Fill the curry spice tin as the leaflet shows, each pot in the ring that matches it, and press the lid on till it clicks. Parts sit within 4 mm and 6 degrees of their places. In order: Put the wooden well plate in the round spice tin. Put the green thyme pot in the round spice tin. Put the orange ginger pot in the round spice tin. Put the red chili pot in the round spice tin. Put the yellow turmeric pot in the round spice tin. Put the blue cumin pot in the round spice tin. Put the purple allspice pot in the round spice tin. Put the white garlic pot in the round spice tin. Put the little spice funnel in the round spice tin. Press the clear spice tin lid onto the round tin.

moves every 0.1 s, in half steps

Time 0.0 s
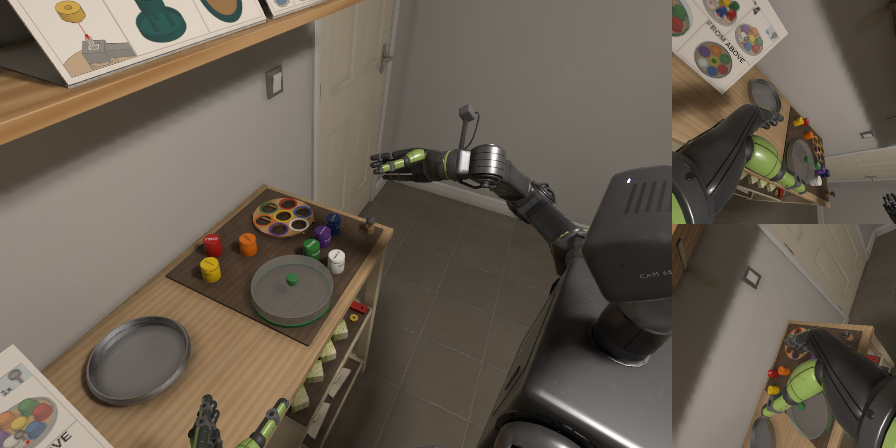C540 R523613431402518491499538592096t515488623i521606624m504606625r487607622l472604602e623641441 L467641311517509598595470487096t515512623i521394624m504394625r487393622l472396602e525692245

R502498498 L502498498
R502492498 L502492498
R502478500e500482500 L502480500e498482500
R500462500e500464500 L500462500e498464500
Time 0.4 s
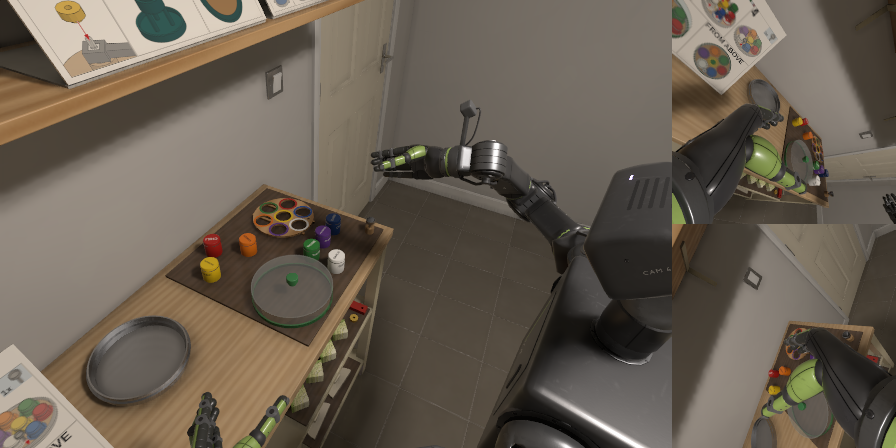C540 R523610431402518491499538592096t515488623i521606624m504606625r487607622l472604602e622640441 L467638311517509598594470487096t515512623i521394624m504394625r487393622l472396602e525690245

R500450498e498454500 L500450500e496454500
R502452498e496456500 L500450500e496454500
R502454500e498458500 L502454498e498456500
R502460498e502460500 L502460498e504460500
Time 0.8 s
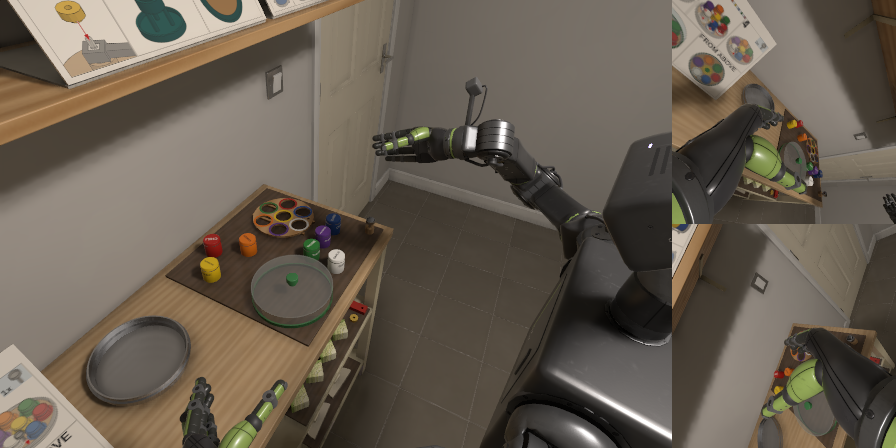C540 R523600432402518491499538592096t515488623i521606624m504606625r487607622l472604602e622630441 L467627311517509598594470487096t515512623i521394624m504394625r487393622l472396602e524680244

R502472498e508468499 L502474498e512470503
Le510486503
hold
hold
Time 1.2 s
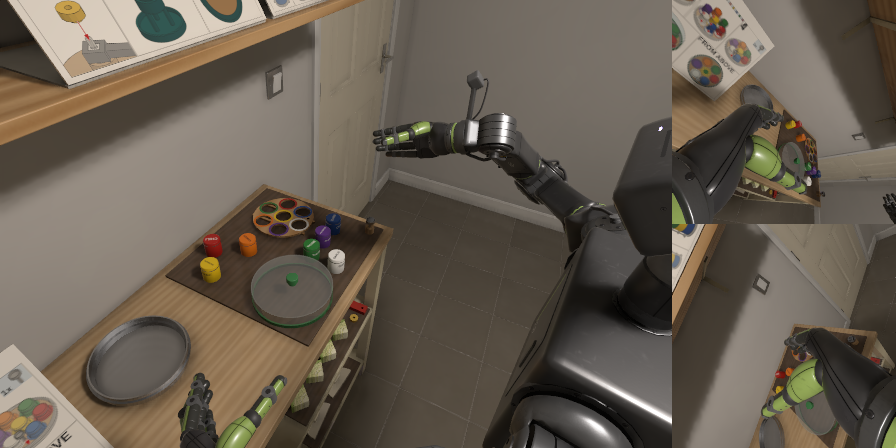C540 R523598432402518491499539592096t515488623i521606624m504606625r487607622l472604602e623626441 L467626311517509598594470487096t515512623i521394624m504394625r487393622l472396602e526676245

hold
hold
hold
R502498498i501500500r500495501
Rm501500500r500472499l501485506
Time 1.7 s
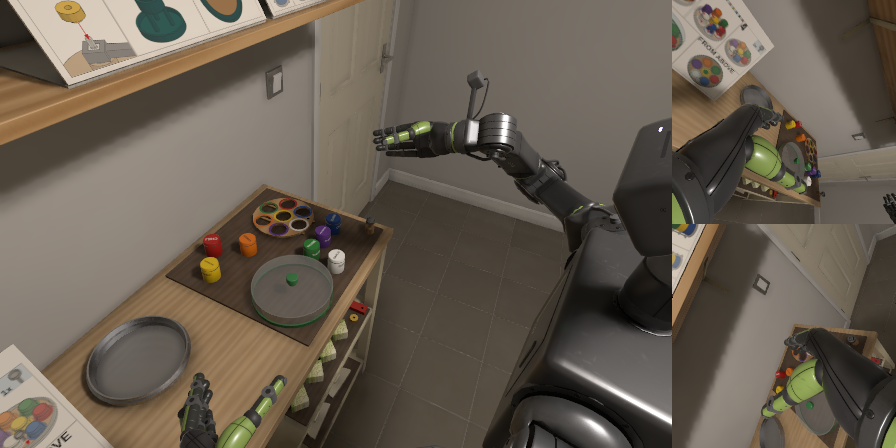C540 R523598431402518491499538592096t515488623i522605624m504606625r487604622l472604602e623626441 L467625311517509598594470487096t515512623i521394624m504394625r487393622l472396602e525676245

Ri502500500m502500500r501440477l505454502
Rr502441452l507436478
Rr504464447l506451454
Rr502491466l504479458
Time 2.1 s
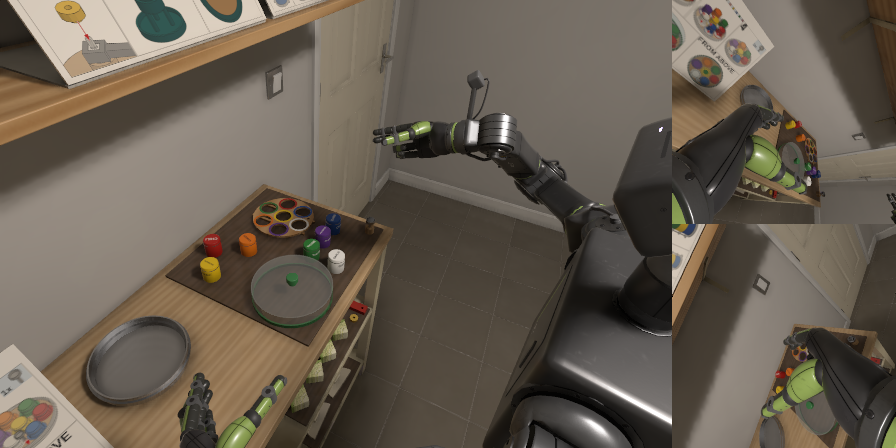C540 R523598431402518491499539592096t515488623i523606624m506606625r490540573l478537574e623626441 L467625311517509598594470487096t515512623i521394624m504394625r487393622l472396602e525676245

Rl501499479
Rr500501497l500501493
R502498498r500500499l500501497
R500500496498498502500r500500499
R499502494494496501500l501500498
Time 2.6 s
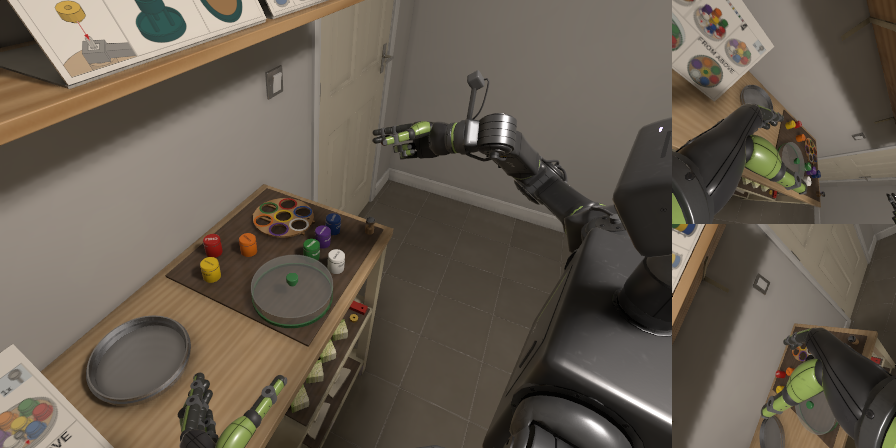C540 R523598431402518491498539592096t515488623i523606624m506606625r490540566l478539561e623626441 L467625311517509598594470487096t515512623i521394624m504394625r487393622l472396602e525676245

R495504491488494503500l501500499
R492508485483490504500
R490510483477486505500e510508497
R488508481471484507500e512508497
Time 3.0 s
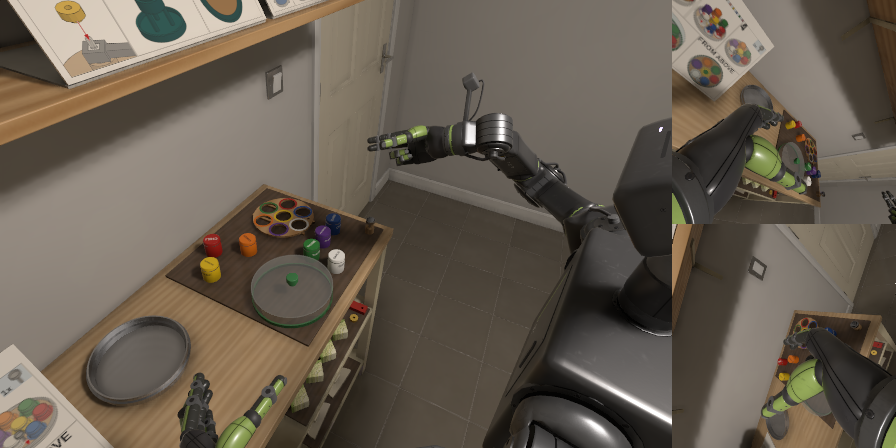C540 R521600428403513481491551586096t515488623i523606624m506606625r490540566l479539560e624628440 L467625311517509598594470487096t515512623i521394624m504394625r487393622l472396602e525676245

R489508477465482510500e513512495
R489506473456480513500e513516493
R489500473450480514500e515516494
R493492475446480518500e517516492
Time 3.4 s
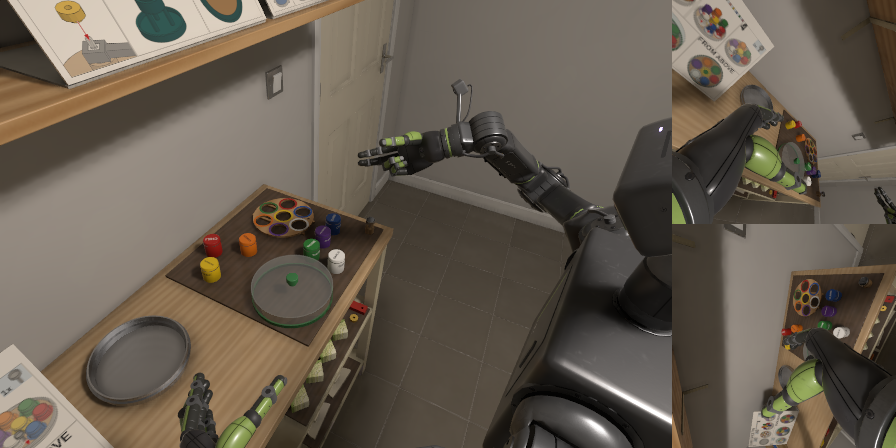C540 R518601422406496466474574563096t515488623i523606624m506606625r490540566l479539560e626631439 L467625311517509598594470487096t515512623i521394624m504394625r487393622l472396602e525676245

R496484481439480521500e519522490
R501474490431482522500e519520490
R506464501425486526500e521516490
R512456517420490527500e523520489
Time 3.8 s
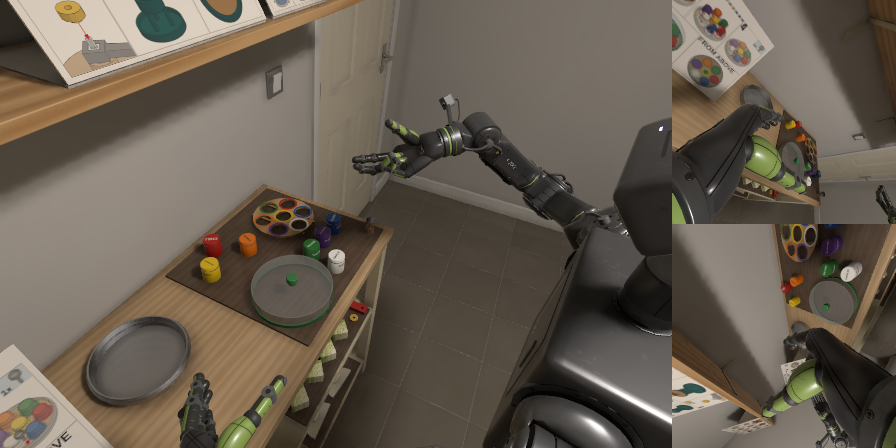C540 R518594420414461466455588515096t515488623i523606624m506606625r490540566l479539560e631635437 L467625311517509598594470487096t515512623i521394624m504394625r487393622l472396602e525676245

R518450540414492531500e524522487
R523448563408496534500e526520485
R532452588403502535500e526518485
R542460611401506535500e528520483
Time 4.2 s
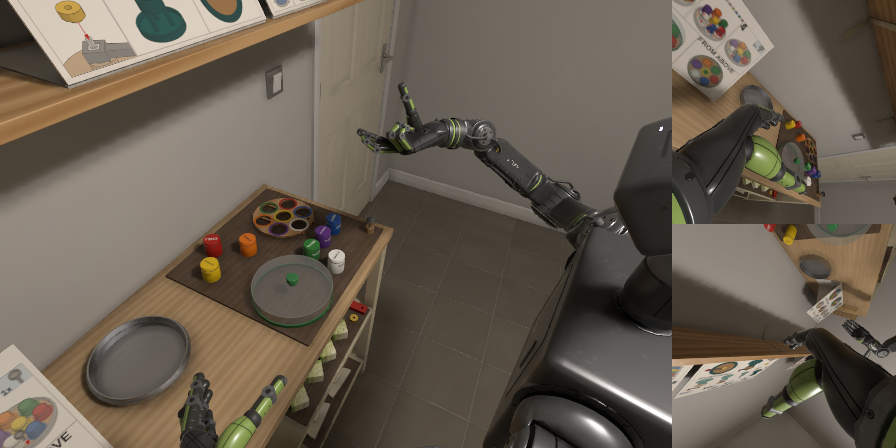C540 R523582436428430505436563457096t515488623i523606624m506606625r490540566l479539560e636639434 L467625311517509598594470487096t515512623i521394624m504394625r487393622l472396602e525676245

R551476635399512537500e528518483
R561496654397518539500e530516483
R572522665397522539500e530516481
R586548669397526539500
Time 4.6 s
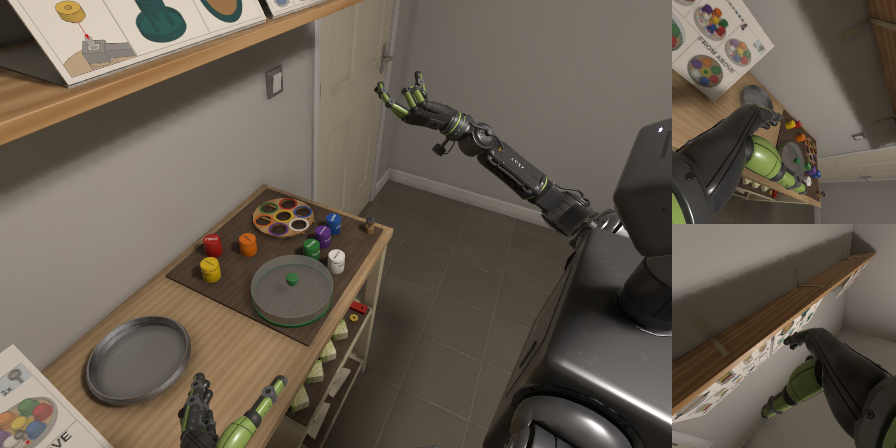C540 R537582471452442566420499441096t515488623i523606624m506606625r490540566l479539560e643642430 L467625311517509598594470487096t515512623i521394624m504394625r487393622l472396602e525676245

R600572666399532539500
R615590656403538539500e530508481
R631598640407544538500e528506483 L502498498
R645604621411548536500e528502485
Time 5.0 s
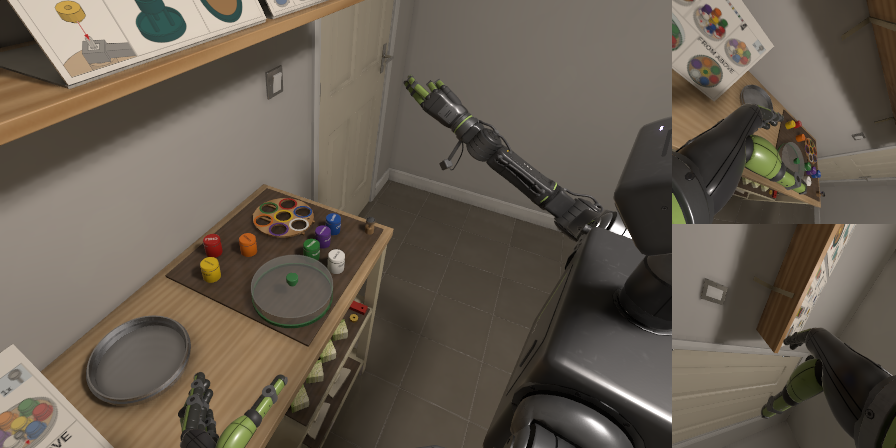C540 R563604508486498599418444487096t515488623i523606624m506606625r490540566l479539560e650644426 L467625311517509598594470487096t515512623i521394624m504394625r487393622l472396602e526676245

R654602596418552535500e530498485
R655598568424552534500e528494487
R646592541428548530500e528492487
R633588515432544529500e523492489
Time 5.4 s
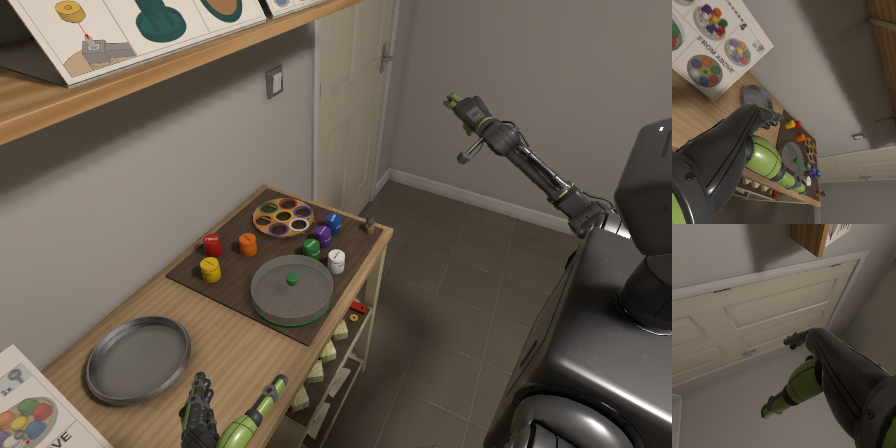C540 R598629524515555582442438552096t515488623i523606624m506606625r490540566l479539560e657643423 L467625311517509598595470487096t515512623i521394624m504394625r487393622l472396602e525676245

R616580493437538525500e521490490
R599572479439534523500e521488492
R580562467443530522500e519488494
R565552459449526520500e519486494
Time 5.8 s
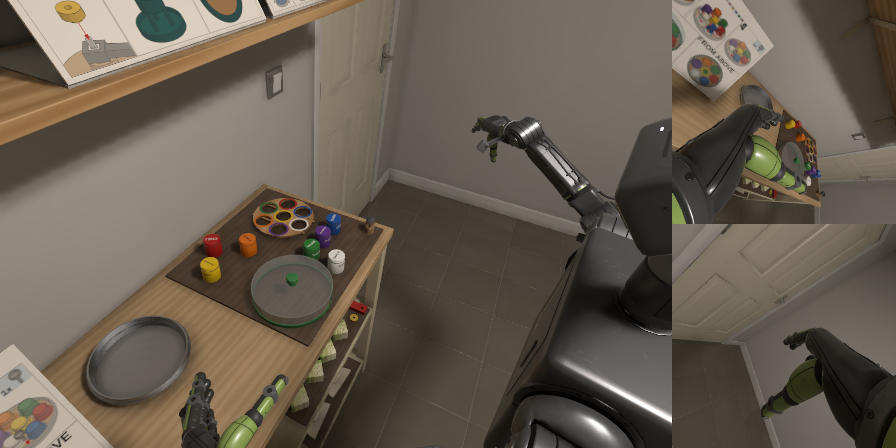C540 R620647520518588543470463588096t515488623i523606624m506606625r490540566l479539560e661641421 L467625311517509598595470487096t515512623i521394624m504394625r487393622l472396602e525676245

R553540458455522521500e517488492
R543528461462518520500e515490494
R534522464468516516500e513490495
R524514466474512515500e513490495
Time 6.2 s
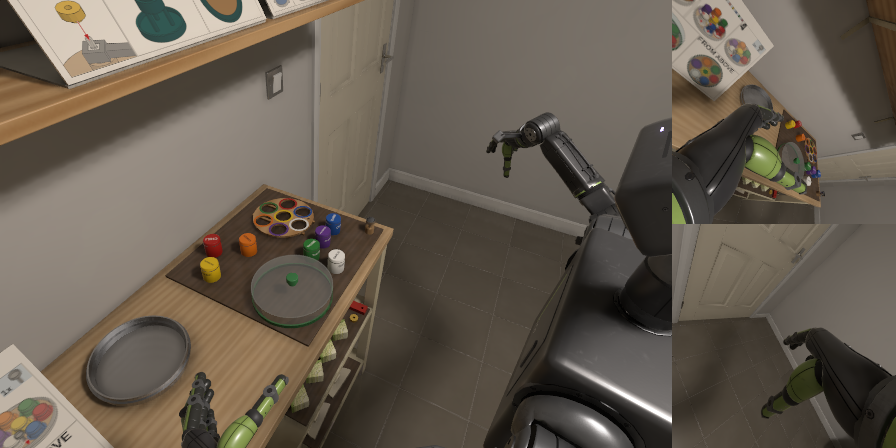C540 R630656510507599513488488599096t515488623i523606624m506606625r490540566l479539560e665639419 L467625311517509598595470487096t515512623i521394624m504394625r487393622l472396602e525676245

R517508474479510512500e508492497
R512506481485508508500e506494499
R508500487491504505500e504496498
R503498492496502504500e502496500
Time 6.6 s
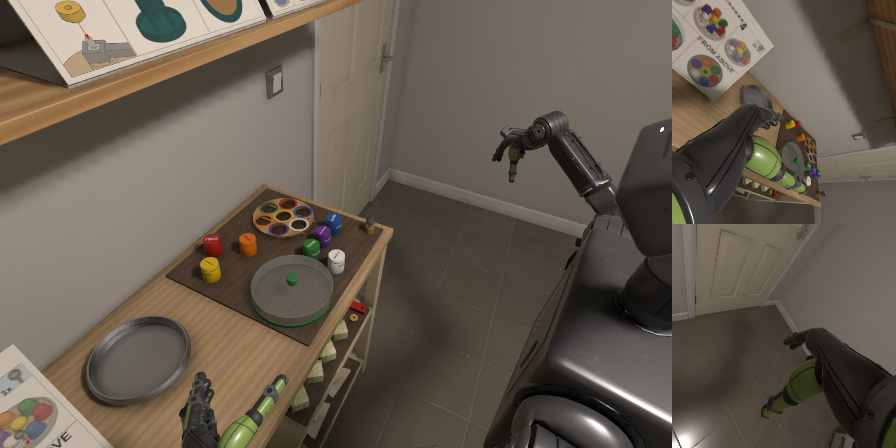C540 R633657505500600501494499600096t515488623i523606624m506606625r490540566l479539560e666638418 L467625311517509598595470487096t515512623i521394624m504394625r487393622l472396602e525676245

hold
hold
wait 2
R498496496
R498494496
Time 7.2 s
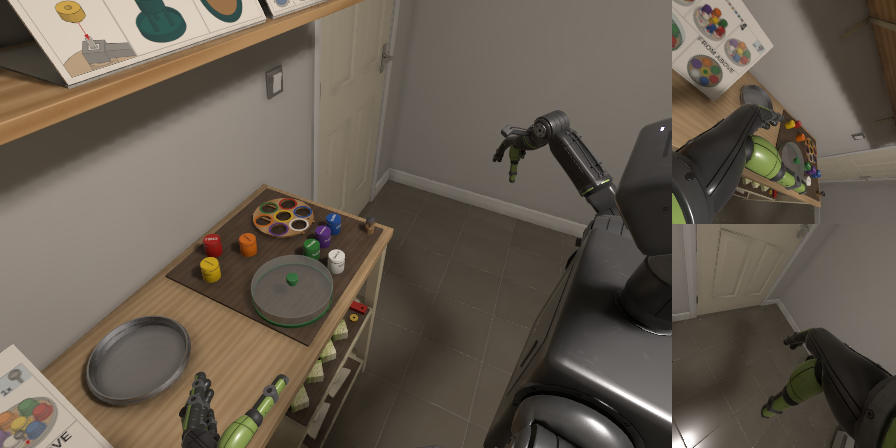C540 R633657505500600500494500600096t515488623i523606624m506606625r490540566l479539560e666638418 L467625311517509598595470487096t515512623i521394624m504394625r487393622l472396602e525676245

hold
hold
hold
B500500502
B501499510
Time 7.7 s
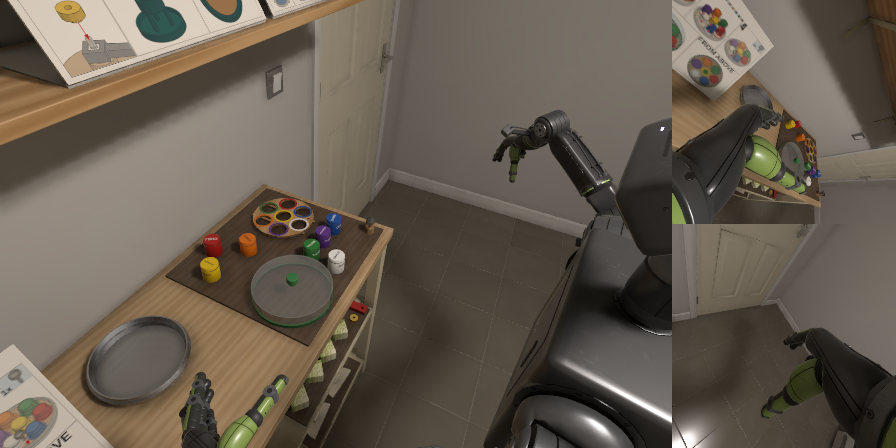C540 R633657505500600500494500600096t515488623i523606624m506606625r490540566l479539560e666638418 L467625311516509598595470487096t515512623i521394624m504394625r487393622l472396602e526676245

B503498521
B504497532
B505496541
B506495549
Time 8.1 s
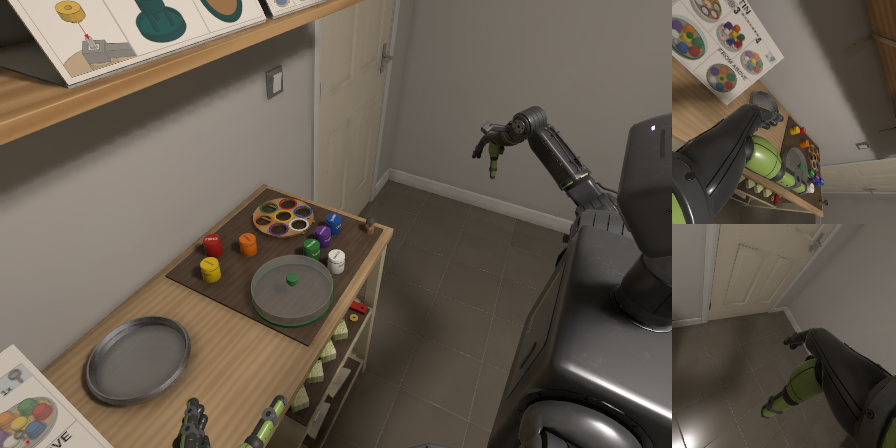C540 R615657510500600500485500599096t515488623i523606624m506606625r490540566l479539560e656638426 L467625301507509599595470496096t515512623i521394624m504394625r487393622l472396602e532676241

B508494558
B509494565
B509494570
B509494574
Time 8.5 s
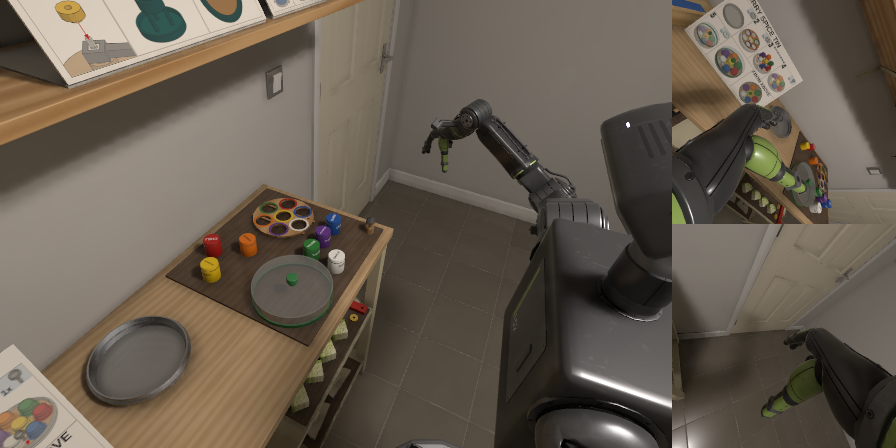C540 R575657515500600500466500594096t515488623i523606624m506606625r490540566l479539560e631638441 L471625282488509599594470514096t515512623i521394624m504394625r487393622l472396602e545676235

B510493577
B510493578
B510493578
B510493575
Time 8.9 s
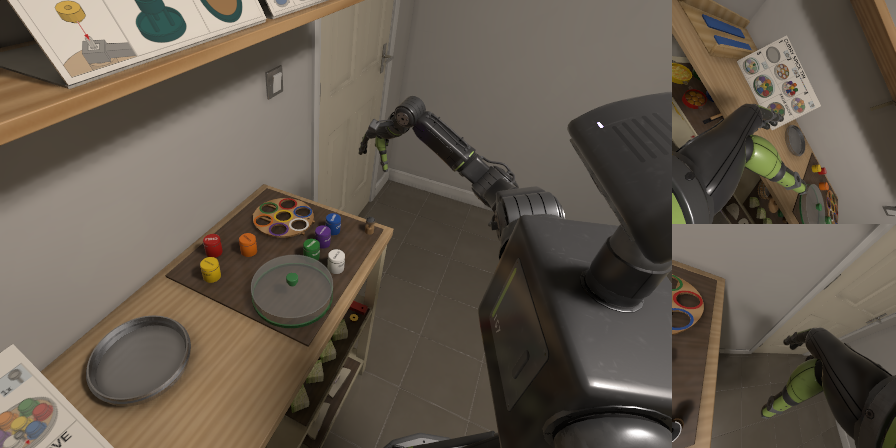C540 R526657510500600500445500583096t515488623i523606624m506606625r490540566l479539560e598638451 L480625259465509593588470536096t515512623i521394624m504394625r487393622l472396602e564676231

B509493572
B508494567
B508494560
B507495553
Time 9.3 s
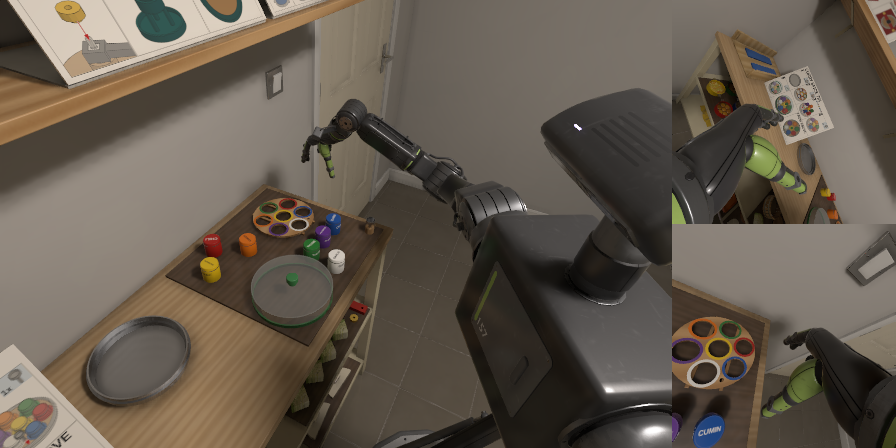C540 R485657496500600500429500570096t515488623i523606624m506606625r490540566l479539560e568638454 L492625241446509584579470554096t515512623i521394624m504394625r487393622l472396602e580676231

B506496545
B504497535
B503498524
B502499514
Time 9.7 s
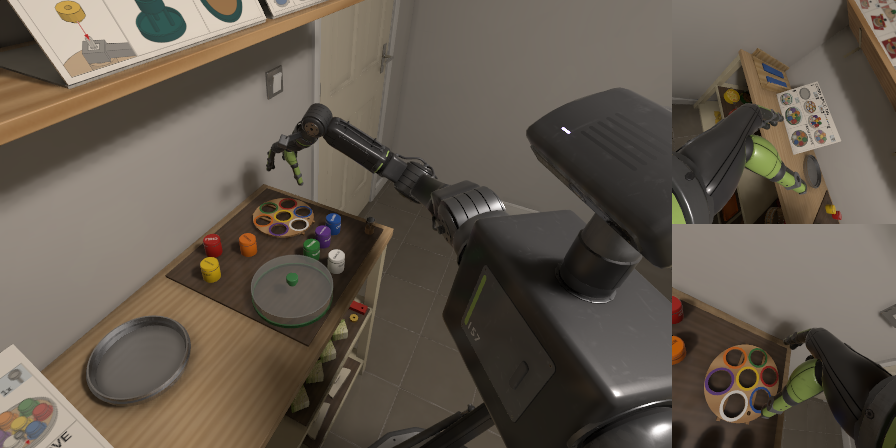C540 R464657485500600500421500562096t515488623i523606624m506606625r490540566l479539560e551638453 L500625233437509577572470562096t515512623i521394624m504394625r487393622l472396602e588676233

hold
hold
hold
hold
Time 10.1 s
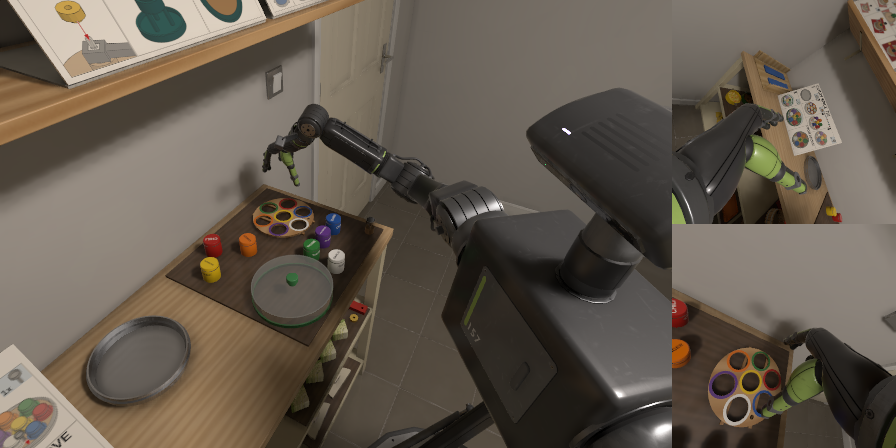C540 R463657484500600500421500561096t515488623i523606624m506606625r490540566l479539560e550638453 L501625232437509577572470563096t515512623i521394624m504394625r487393622l472396602e589676233

hold
R500514498
R500536498
R500558500
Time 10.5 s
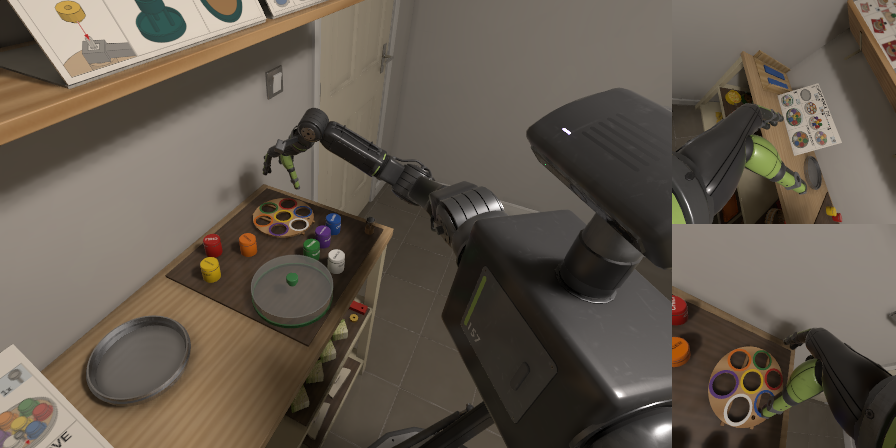C540 R463661484500600500421500561096t515488623i523606624m506606625r490540566l479539560e551640452 L501625232437509577572470563096t515512623i521394624m504394625r487393622l472396602e589676233

R500574500
R500580500
R500576500
R500560500
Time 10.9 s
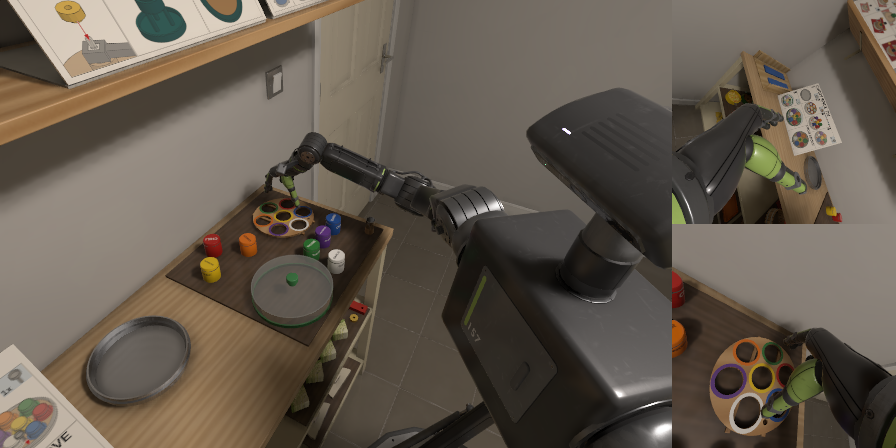C540 R463679485500600499421500561096t515488623i523606624m506606625r490540566l479539560e553646449 L501625232437509577572470563096t515512623i521394624m504394625r487393622l472396602e589676233

R500540500502498500500
R500518498
hold
hold
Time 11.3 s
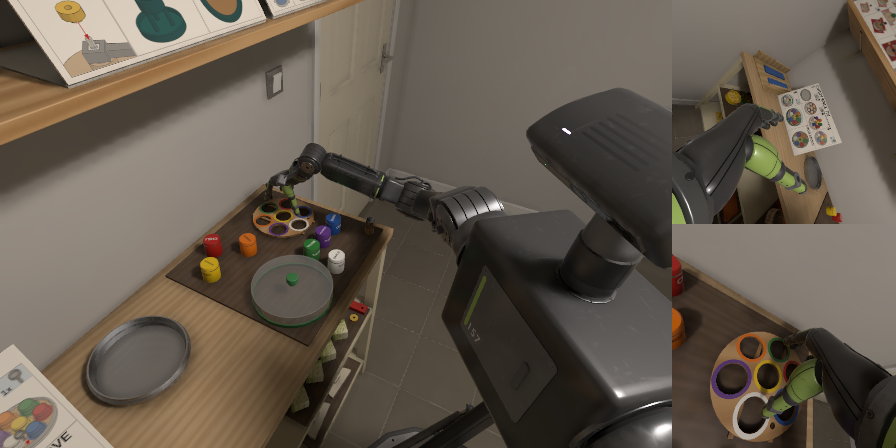C540 R462684485500600500420500560096t515488623i523606624m506606625r490540566l479539560e553648448 L501625232437509577572470563096t515512623i521394624m504394625r487393622l472396602e589676233

R502498498
hold
hold
R500518496
R500538496e503510494
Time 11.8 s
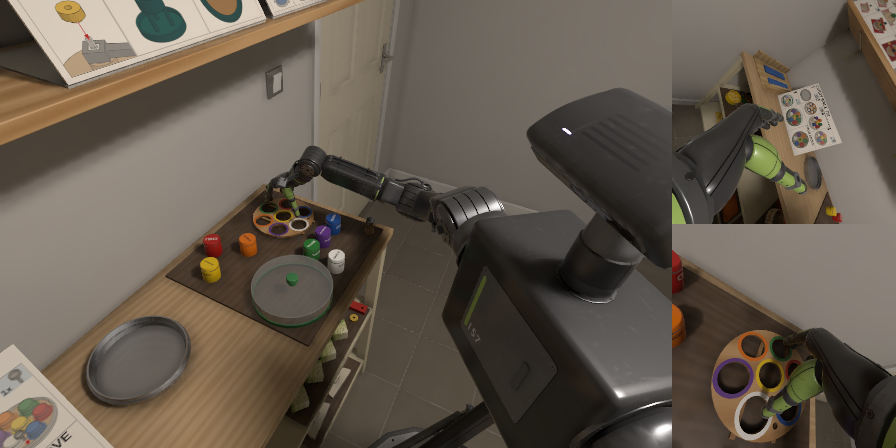C540 R463688484500600500420500560096t515488623i523606624m506606625r490540566l479539560e554649447 L501625232437509577572470563096t515512623i521394624m504394625r487393622l472396602e589676233

R500546498e503510494
R500540500
R500522498
hold
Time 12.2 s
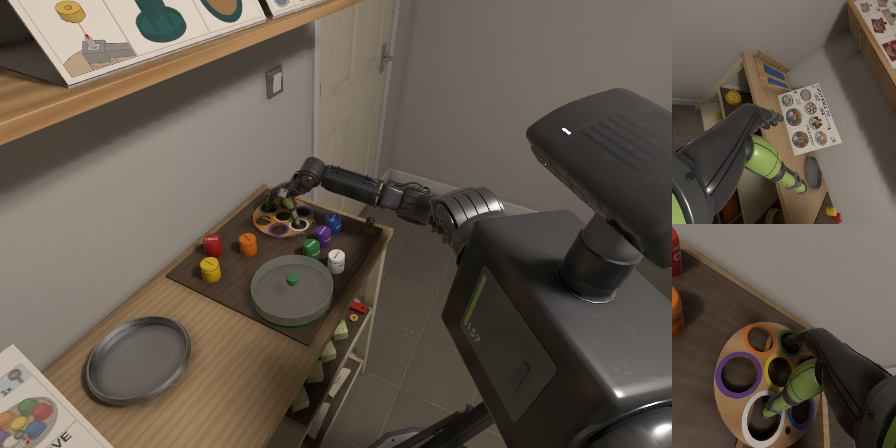C540 R462695485500600500420500560096t515488623i523606624m506606625r490540566l479539560e554651446 L501625232437509577572470563096t515512623i521394624m504394625r487393622l472396602e589676233

hold
hold
Rt500505501i501492501m500494500
Rt500512501i501485501m500488500
Rt500512501i500486501m500488500
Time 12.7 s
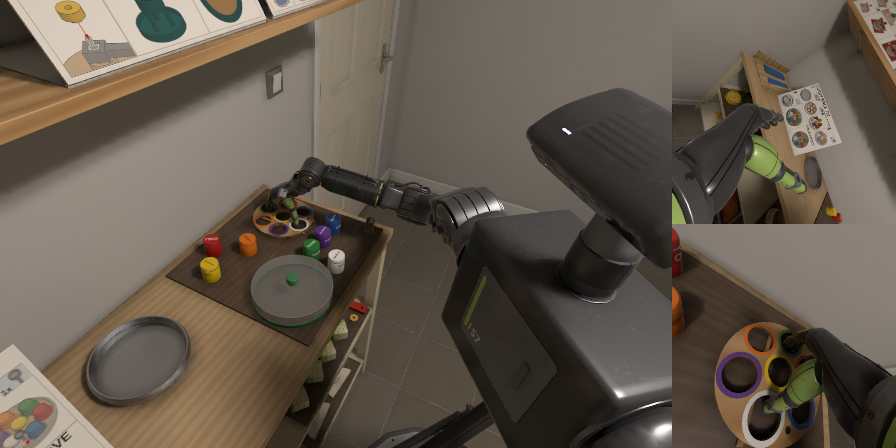C540 R462695484500600500420500560085t515496624i524594626m506598625r490540566l479539560e554651446 L501625232437509577572470563096t515512623i521394624m504394625r487393622l472396602e589676233

Rt500513500i500488500m500488500
Rt500505500i500503500m500488500
Rt500505501i500499500m500499500l500500499
Rt500510501i500496500m500499500r500500497l500500498
